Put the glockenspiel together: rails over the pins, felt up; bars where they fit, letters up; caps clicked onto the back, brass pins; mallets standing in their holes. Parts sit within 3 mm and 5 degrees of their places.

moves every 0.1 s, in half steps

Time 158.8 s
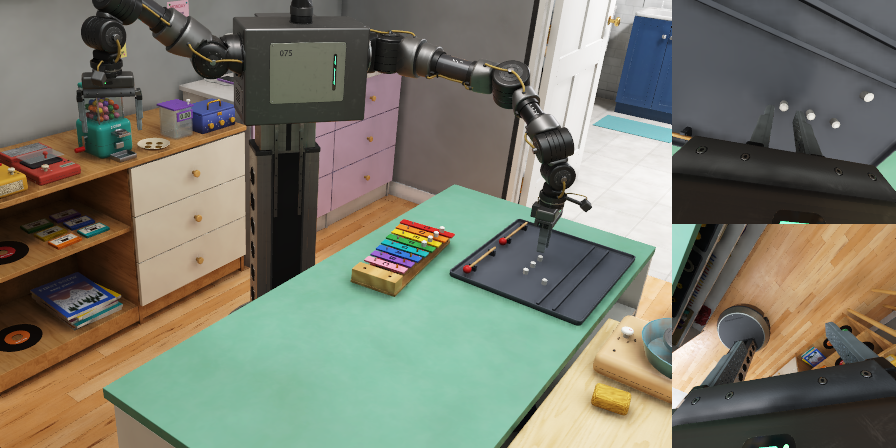C526 R376640645500600500405500469110e351557701 L649720672500600500450500413028e623622721

L498538501
L500530500
L500522500
L500512500
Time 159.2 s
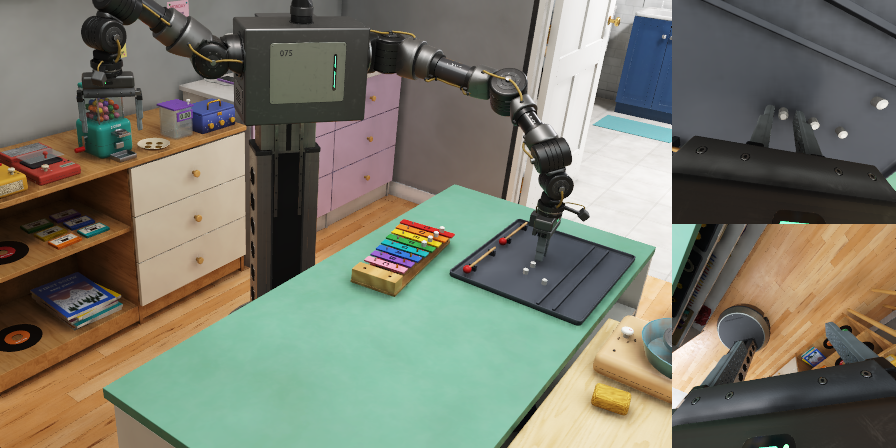C526 R377640645500600500405500469110e351557701 L649726672500600500450500413028e621626720

hold
L500502500
hold
L500500500500500500472
hold
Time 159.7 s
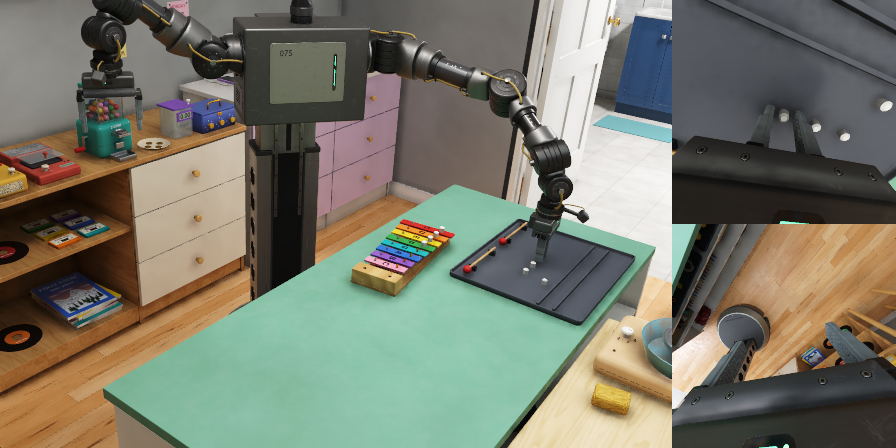C526 R377640645500600500405500469110e351557701 L649727672500600500450500413028e621627720

hold
L500500500
hold
hold
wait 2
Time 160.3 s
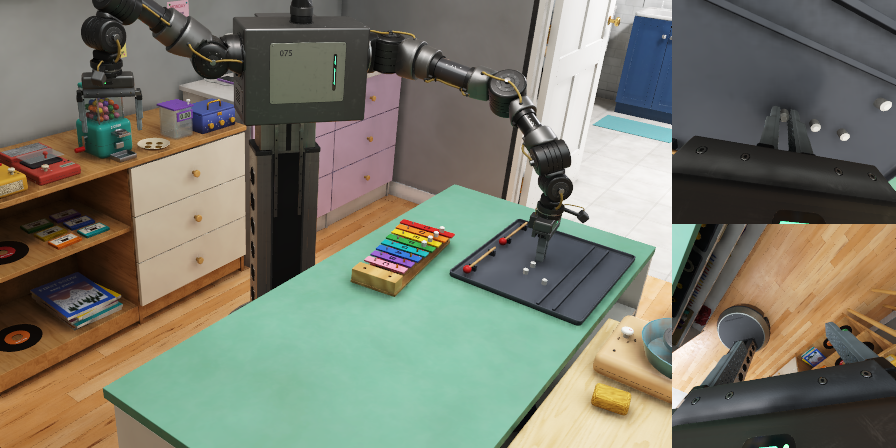C526 R377640645500600500405500469110e351557701 L649727672500600500450500413013e621627720

L500480500
L500458500
L495424499
L484406500
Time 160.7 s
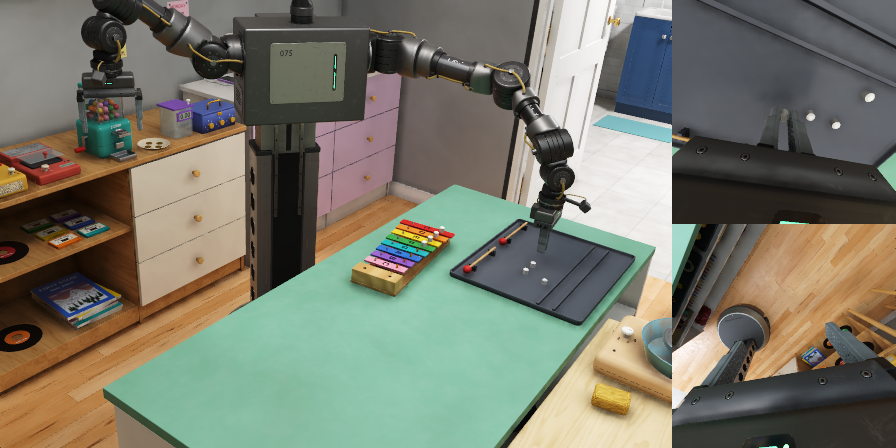C526 R377640645500600500405500469110e351557701 L648717672500600500450500413013e623622722

L453408495
L422430489
L394462485
L383484482
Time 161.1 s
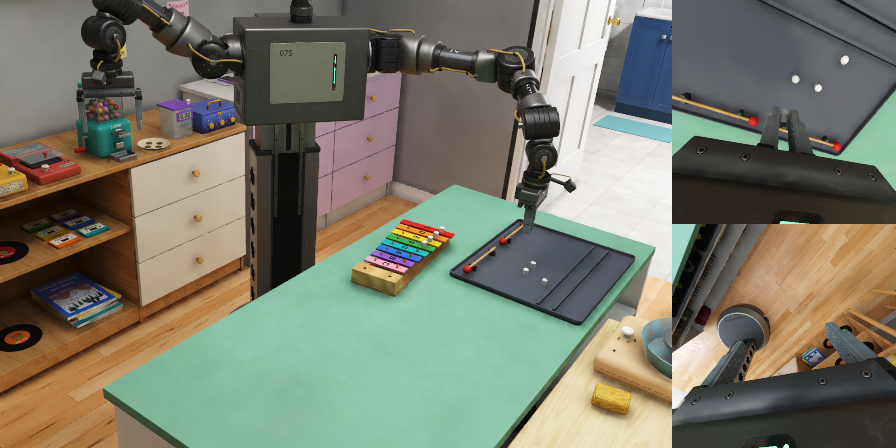C526 R376640645500600500405500469110e351557701 L636706671501600500450500413013e626612726

L378496480e489490481
L376500481
L376500481
L377500483
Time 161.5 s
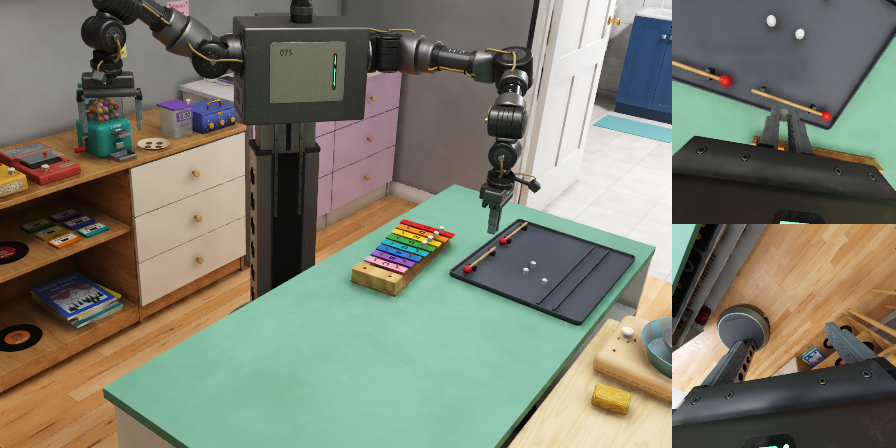C526 R376640645500600500405500469110e351556701 L609705666500600500450500413013e623611721

L376498481
L377500483
L379500482e455496443
L379500482e445484437
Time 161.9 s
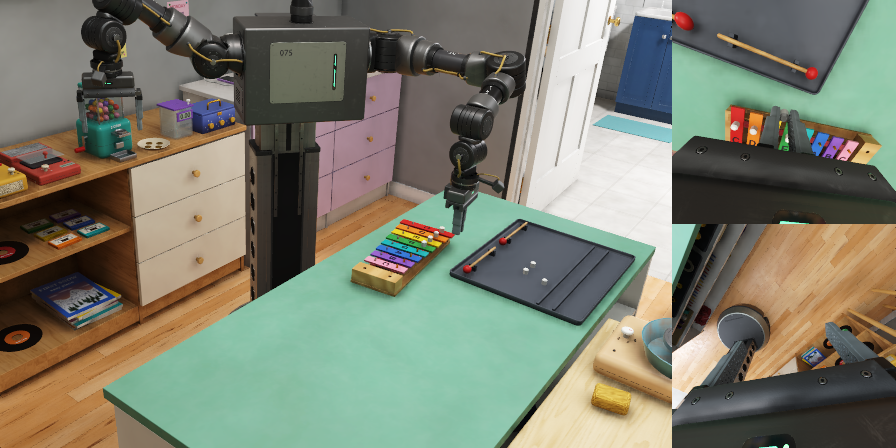C526 R377640645500600500405500469110e351557701 L585705663500600500450500413013e616612712

L379498482e440484435
L387504484e440494440
L410520487e452516452
L440540493e464528465
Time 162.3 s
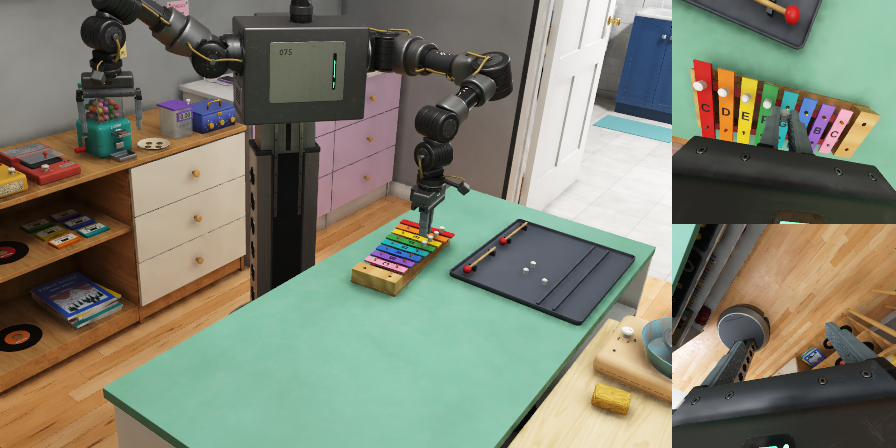C526 R376640645500600500405500469110e351556701 L567706660500600500450500413013e604611700

L472544495e478534482
L492536498
L500520500
L501510502
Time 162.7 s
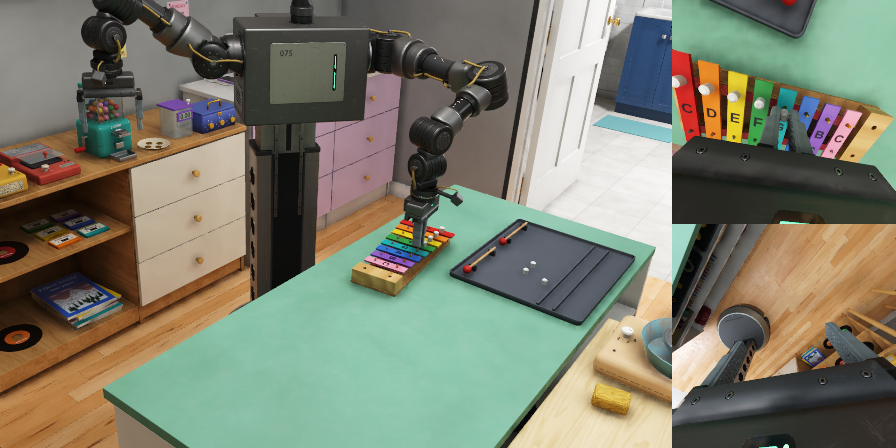C526 R377640645500600500405500469110e351557701 L563713660500600500450500413013e602616698

L500502500
hold
hold
hold
L500502500
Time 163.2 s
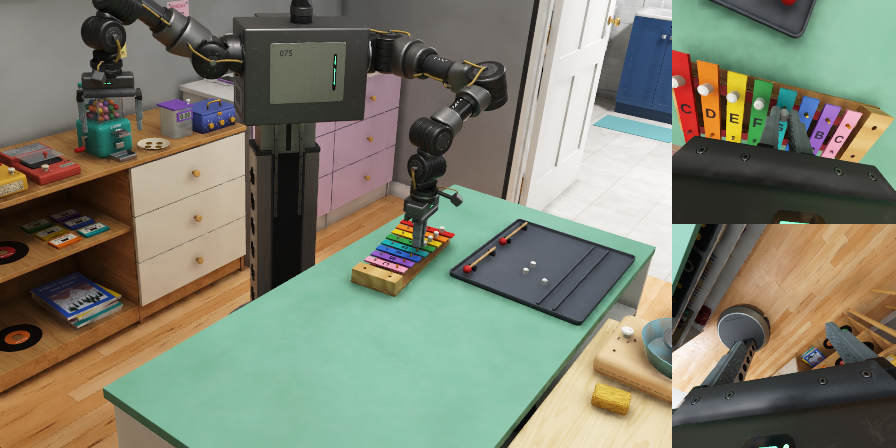C526 R377640645500600500405500469110e351557701 L563714660500600500450500413013e602617698

L500504500500502500500
L500506500
L502508499
L501512502
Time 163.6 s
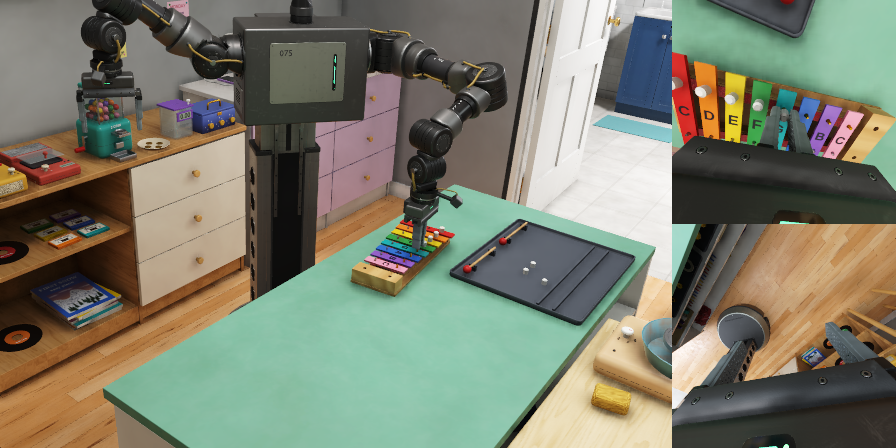C526 R376640645500600500405500469110e351557701 L563715659500600500449500414013e601617697

L501514502
L500514500
L500514500
L500514500
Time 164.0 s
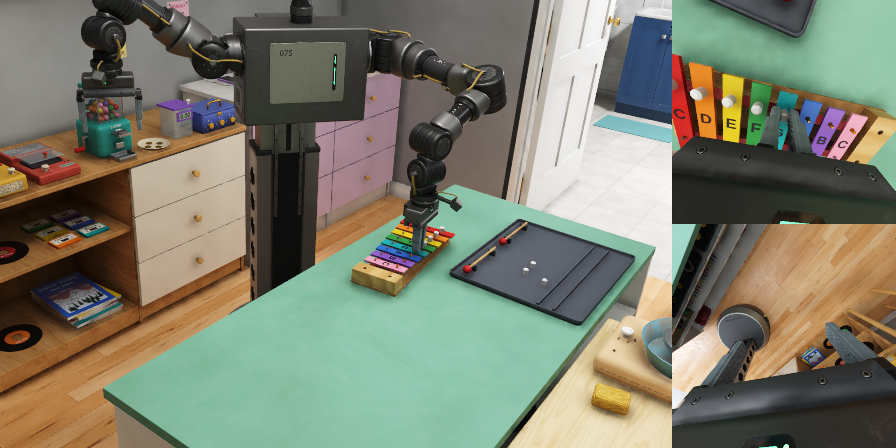C526 R376640645500600500405500469110e351557701 L563717659500600500449500414013e601619697

L500516500
L500516500
L500514500
L500506500
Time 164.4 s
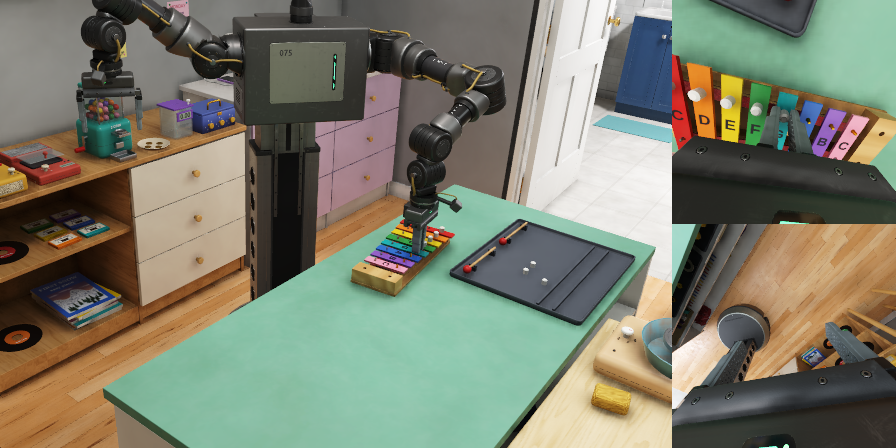C526 R376640645500600500405500469110e351557701 L563718659500600500450500414013e601620697

L500496500
L500492500
L500490500
hold
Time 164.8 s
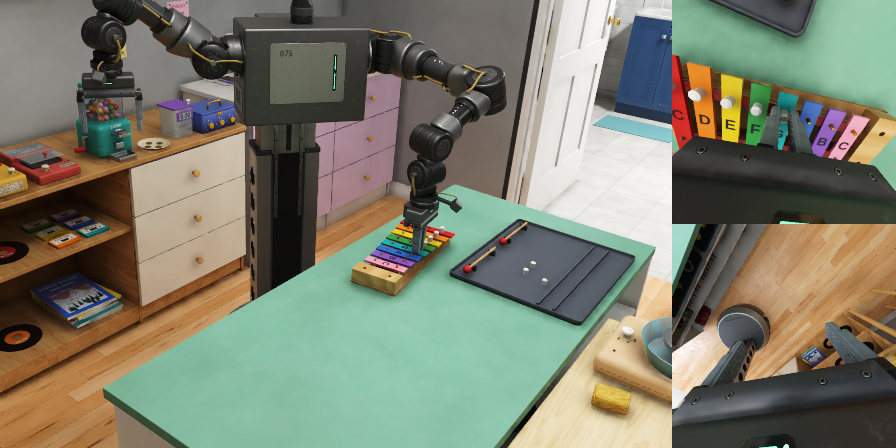C526 R377640645500600500405500469110e351557701 L563717659500600500449500414013e601620697

hold
hold
hold
L500494500500500500510
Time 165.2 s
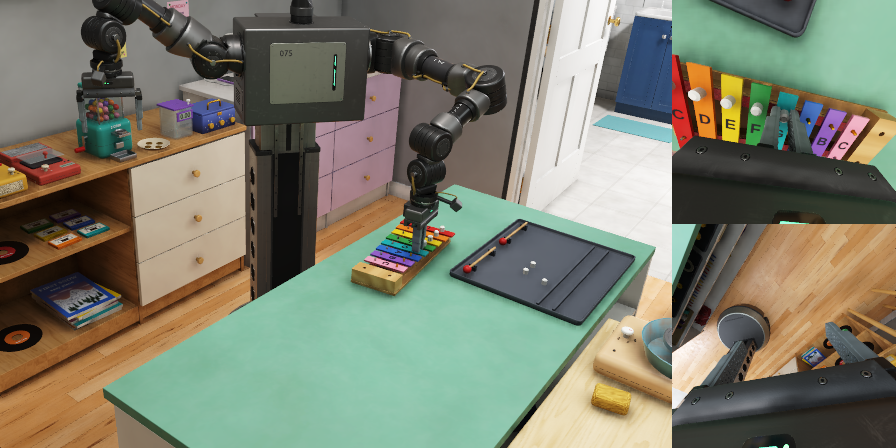C526 R377640645500600500405500469110e351557701 L563717659500600500449500414013e601619697

L500494500500500500509
hold
hold
hold
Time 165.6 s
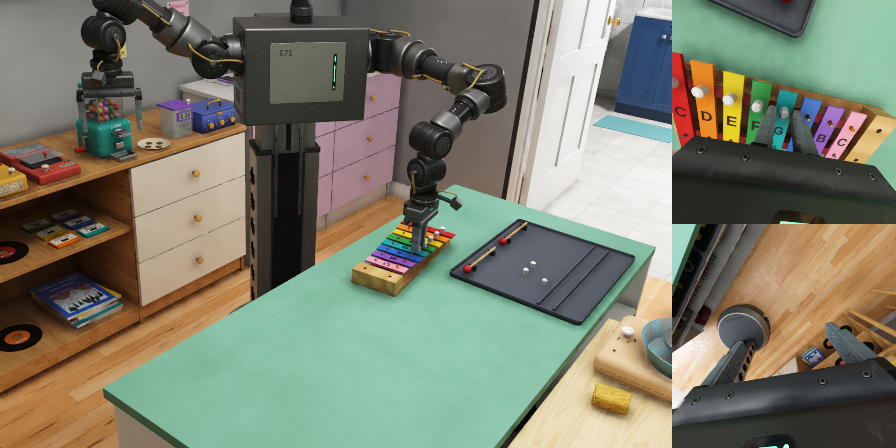C526 R376640645500600500405500469110e351557701 L563716659500600500450500414022e601619697

L501502502
hold
hold
hold
L501480502
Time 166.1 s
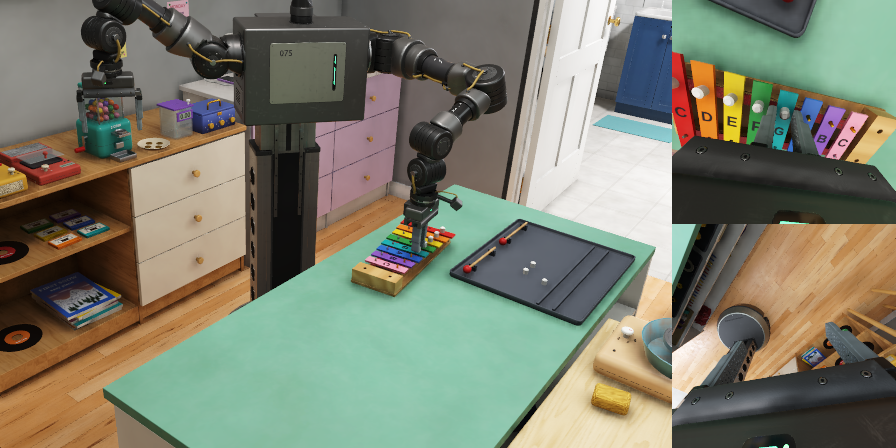C526 R376640645500600500405500469110e351557701 L563716660500600500450500414022e601619697

L506460506500500500506
L528442521500498500500
L553440541500494500500
L582454559500488500500e570464570
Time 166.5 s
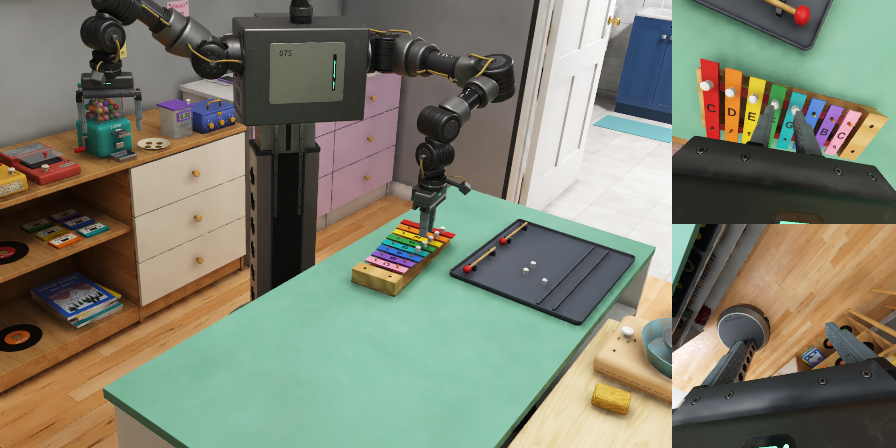C526 R376641645500600500405500469110e351557701 L570706664500600500452500412028e607613702

L595474570500486500500e579476586
L602490577500484500500e578488596
L601492576500482500500e575492602
L601490576500482500500e564496604
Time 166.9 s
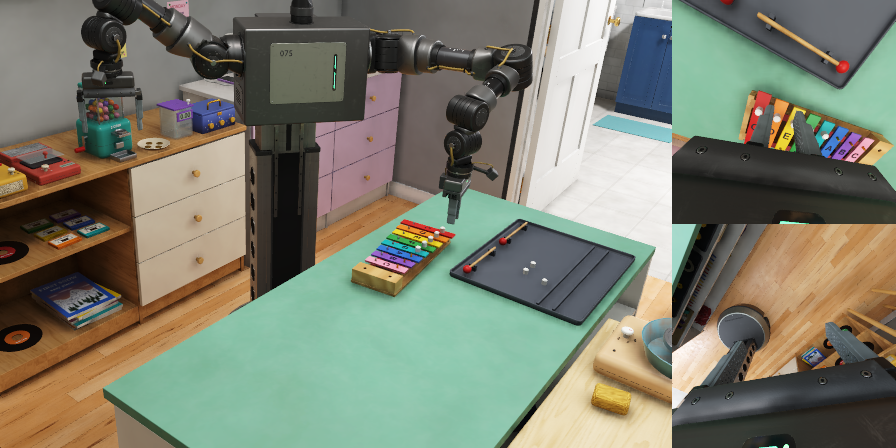C526 R377640645500600500405500469110e351557701 L589703679500600499462499408028e622609720

L600490574503482501500e558494605
L599492577503484501500e548496604
L597490573500486500500
L588492565500490500500
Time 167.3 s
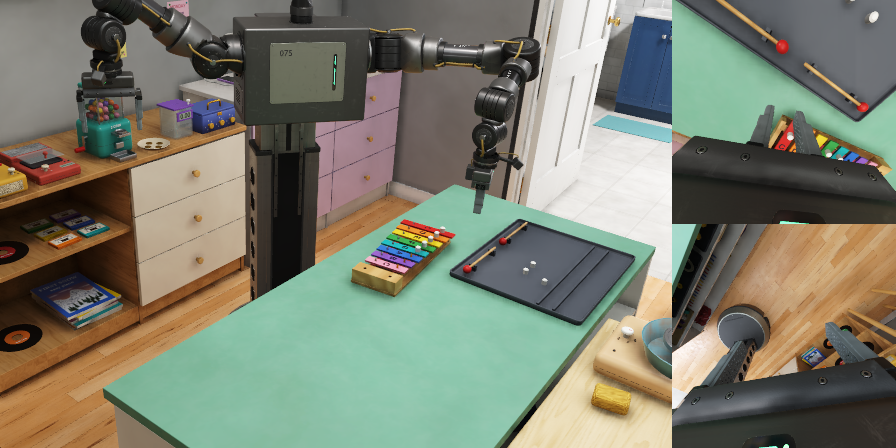C526 R377640645500600500405500469110e351557701 L608701693500600500471500404028e632608741

L572494553
L551496537
L536496526
L519498512
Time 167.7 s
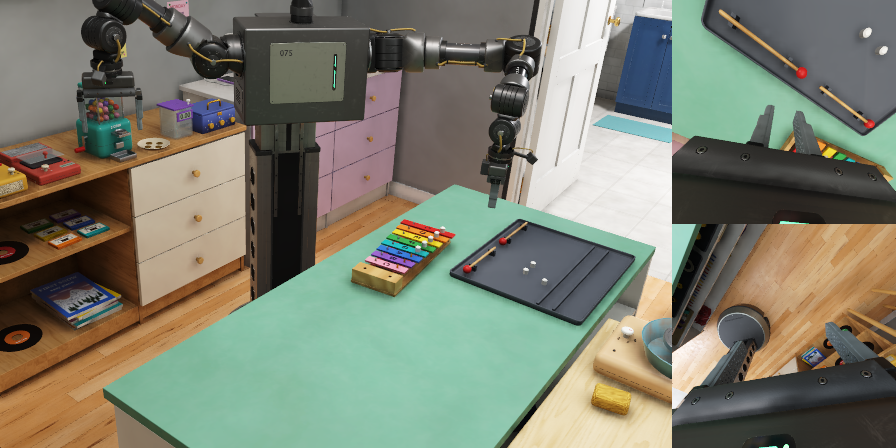C526 R377640645500600500405500469110e351557701 L618700700499600500473500404028e635609753

hold
hold
hold
B500500497
B500500487
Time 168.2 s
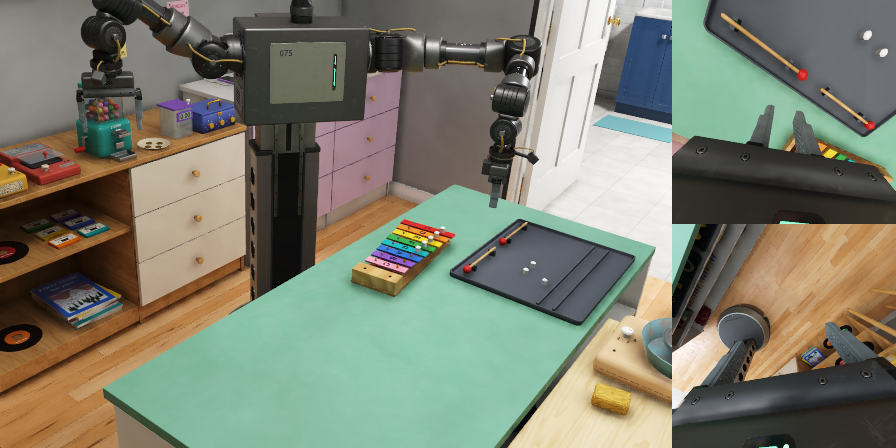C526 R376640645500600500405500470110e351557701 L618700700500600500472500404028e636609753

B500500472
R497500502 L496498498 B500500457
B500500445
L496498498 B500500435
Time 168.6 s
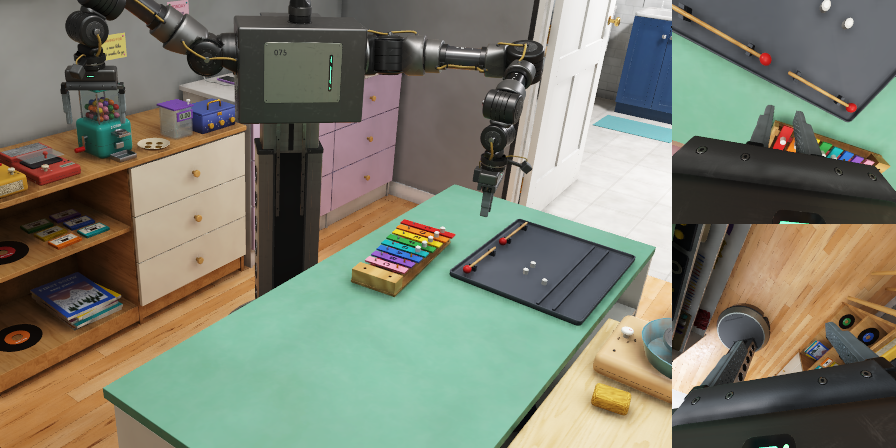C526 R361640659500600500402500482110e344557715 L608700681499600500460500408028e633609736

B500500427
R499500503 L499500498 B500500423
B500500423
B500500425
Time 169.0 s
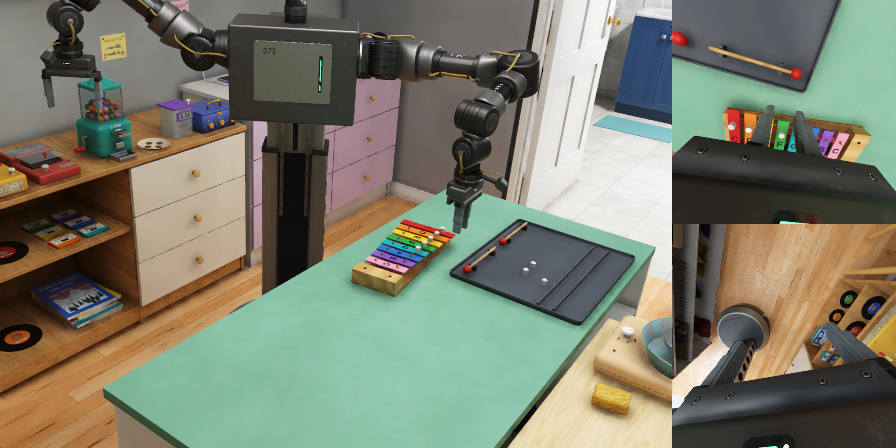C526 R340640687500600500400500504110e336557745 L585700655500600500441500419028e622609703

B500500430
L501500502 B500500438
R502498499 B500500448
B500500462
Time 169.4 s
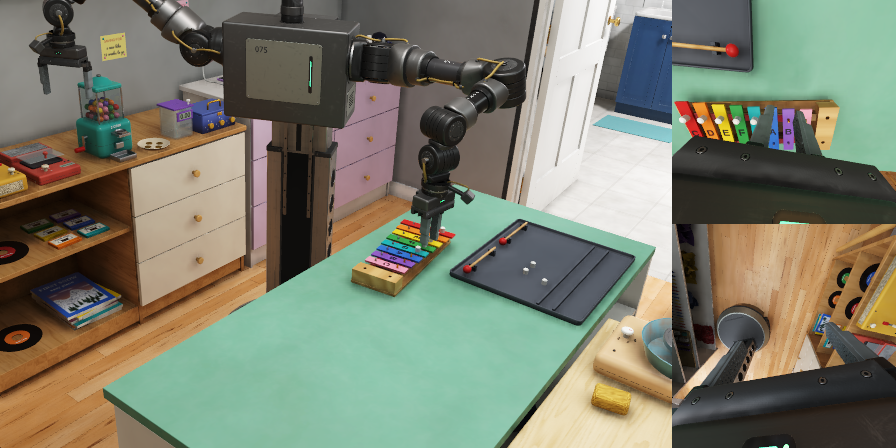C526 R328641711500600500402500521110e333557770 L565700638500600500428500430028e608609677

R502498496 L503500501 B500500477
hold
R502500496 L505502501
hold
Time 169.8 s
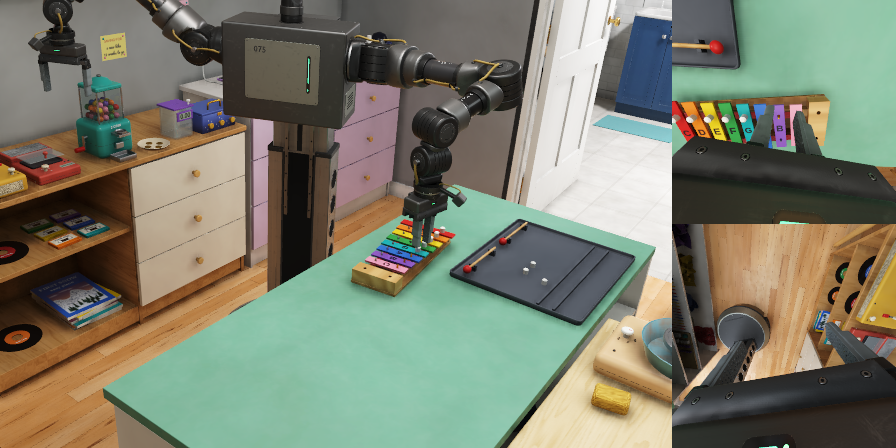C526 R327640715500600500403500524110e334557776 L562700636500600500427500432028e604609672

hold
hold
L517500502
L539502503
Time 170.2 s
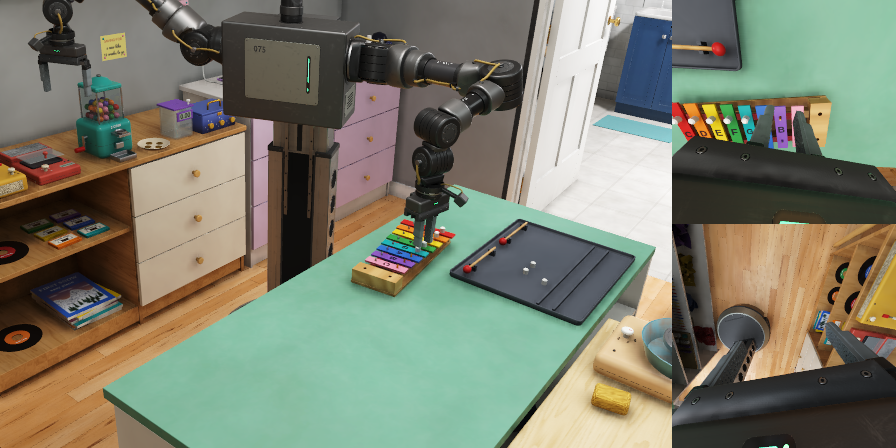C526 R326641714500600500403500523110e334557775 L564700636500600500427500432028e605609673

L570504506
L592506507
L609506509
L615506508
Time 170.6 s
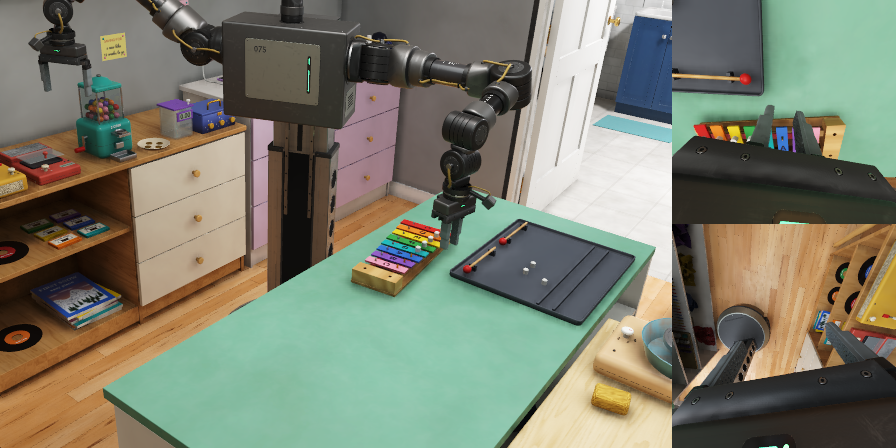C526 R327640714500600500403500523110e334557775 L582702637499600500427500432028e612611682

L615506508499498498500
L615506508
L618506508
L616506509500498500500
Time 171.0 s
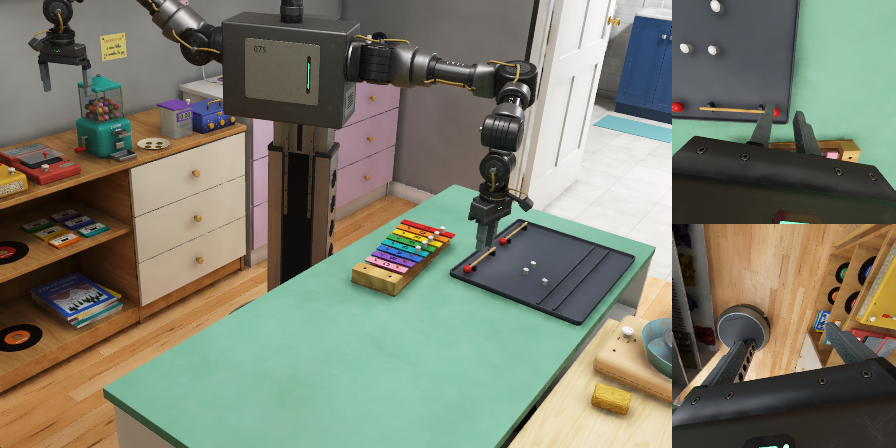C526 R327641714500600500403500523110e334557775 L604703639500600500427500431028e619614693

L616506509
L615506508499498498500
L617508507
L614508506499498498500
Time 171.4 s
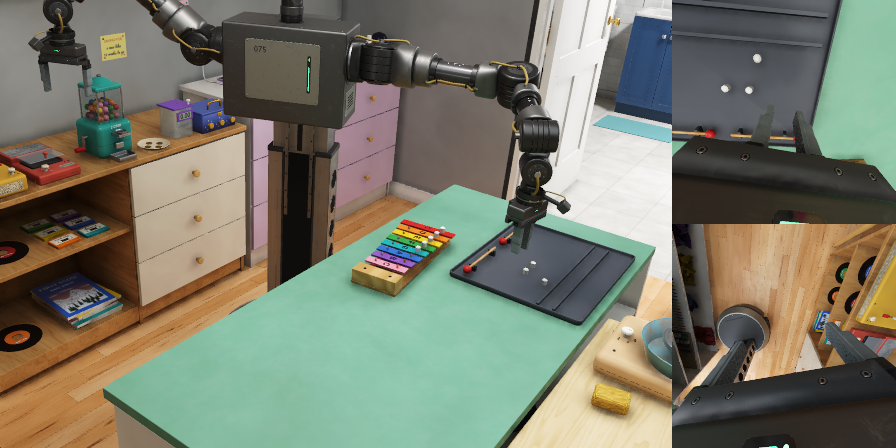C526 R327640714500600500403500523110e334557775 L626704640499600500428500431028e621615697

L611518508e496498484
L598530506
L566548503
L533560502
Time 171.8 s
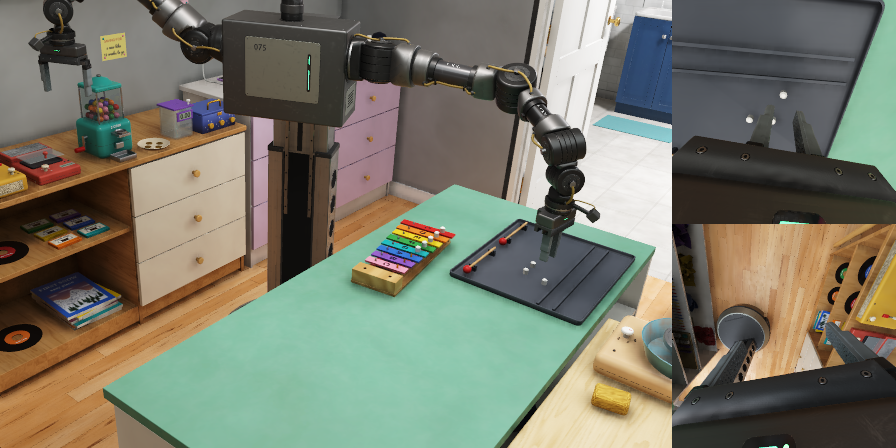C526 R327641714500600500403500523110e333556775 L643711642499600500428500430028e619616693

L509552499
L502536499
L500518500
L498508501
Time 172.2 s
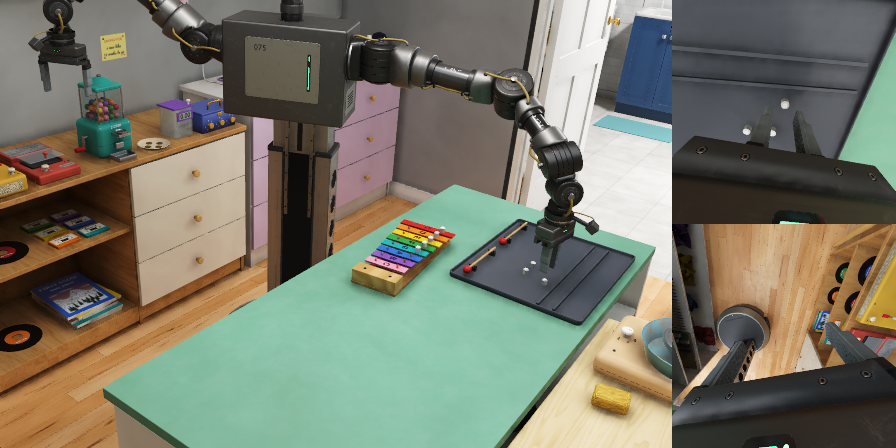C526 R327640714500600500403500523110e333556775 L644717641500600500428500430028e617619690

hold
hold
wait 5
L499512498
L499526498
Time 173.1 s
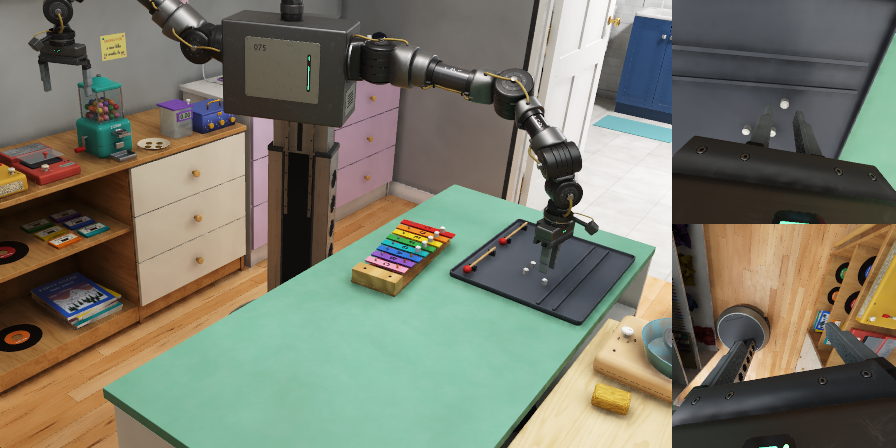C526 R327640714500600500403500523110e333556775 L643718641500600500429500430028e617620690

L499536498
L501538497
L501532497
L500522500
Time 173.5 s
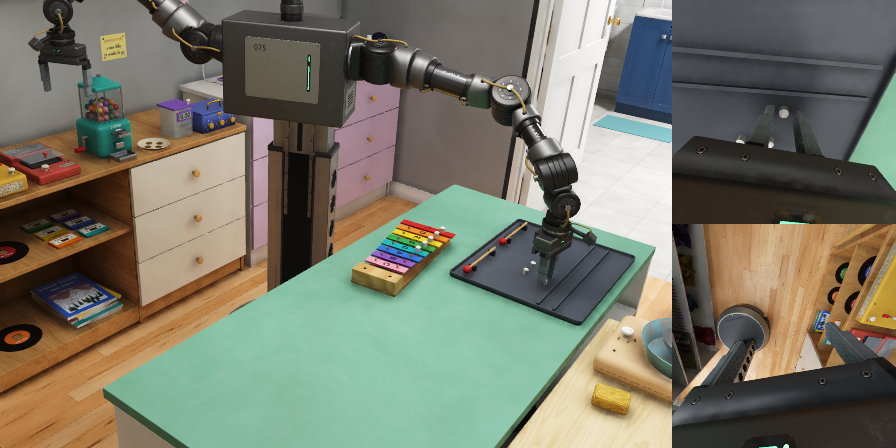C526 R327640714500600500403500523110e333556775 L643725641500600500429500430028e615623687

L498512501
hold
L500502500
hold
L500500500500500500472
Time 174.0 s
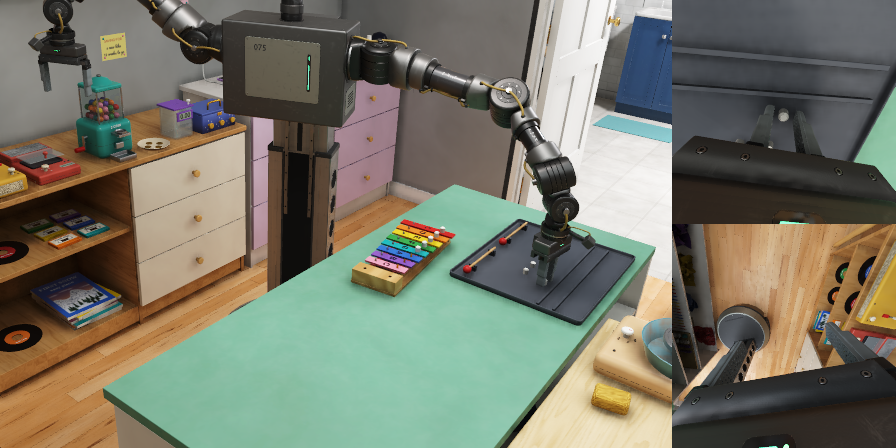C526 R327640714500600500403500523110e333556775 L643727641500600500428500430028e615624687

hold
hold
hold
hold
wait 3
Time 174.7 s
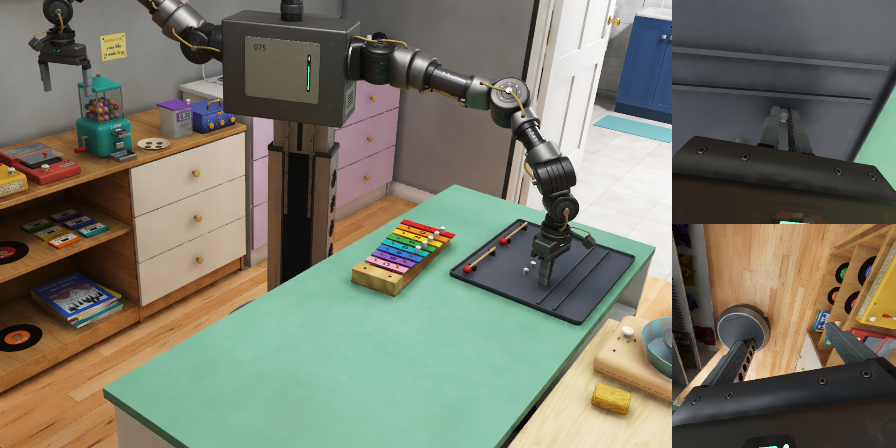C526 R327640714500600500403500523110e333556775 L643727641500600500428500430013e615624687

L501482502
L500458500
L496426500500498500500
L484406500
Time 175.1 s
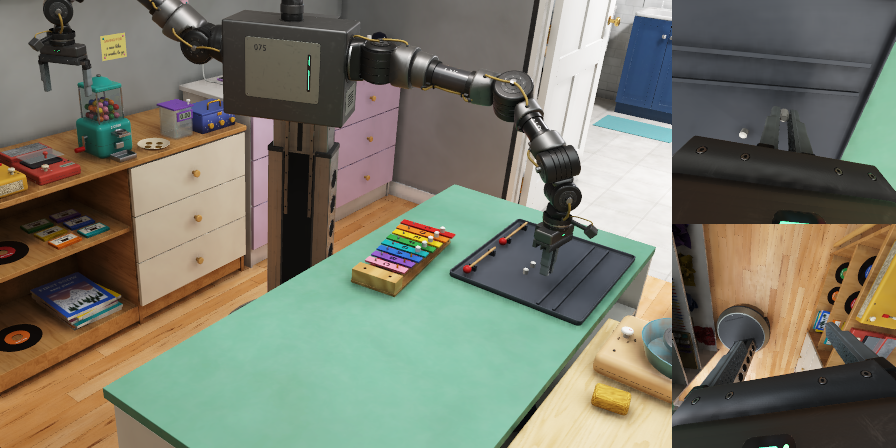C526 R327640714500600500403500523110e333556775 L643717641500600499429500430013e617620690

L455410505502494499500
L423430510503492501500
L395460514503490501500
L383482517501490502500
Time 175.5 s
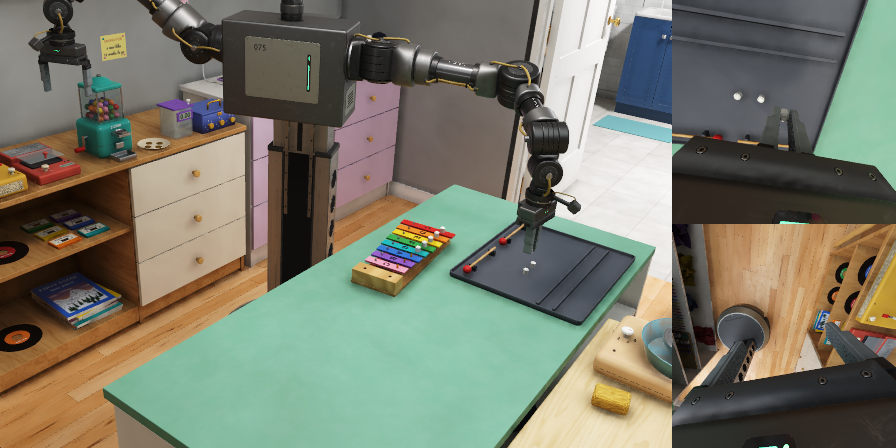C526 R327640714500600500403500523110e333556775 L628705643501600500433501426013e621615698

L378496517501488502500
L377500515501488502500
L375502516501488502500
L373500515501488502500
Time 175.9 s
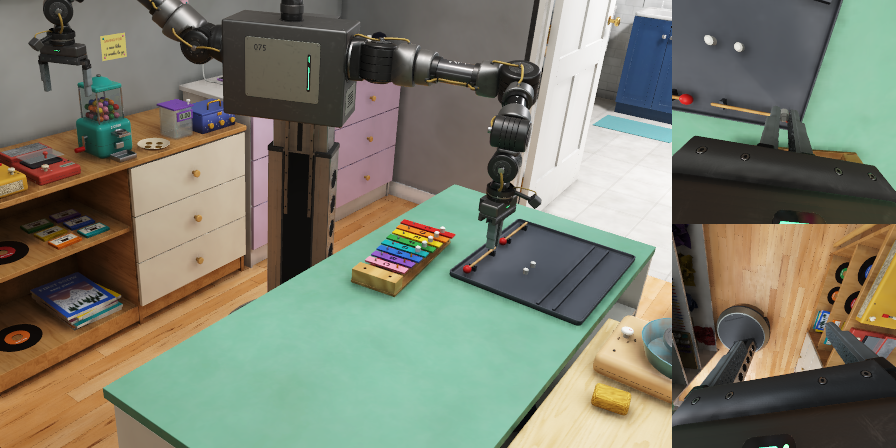C526 R327640714500600500403500523110e333556775 L605705646501600500439500421013e622615700

Re500500500 L374500517501488502500e486492467
L373500515501488502500
L375500516501488502500
L375502516501488502500
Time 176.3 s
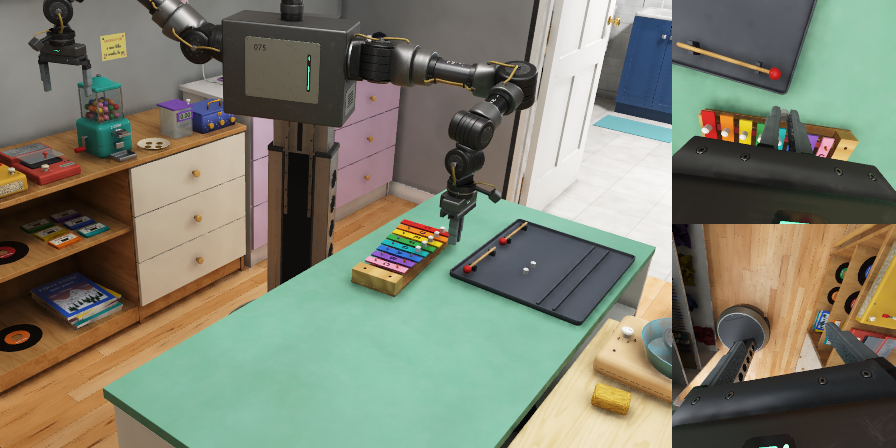C526 R327640714500600500403500523110e333556775 L581705649501600500445500416013e619614692

L378502517501490502500
L384504516501492502500
L408522513e456504435
L440540509e462508450
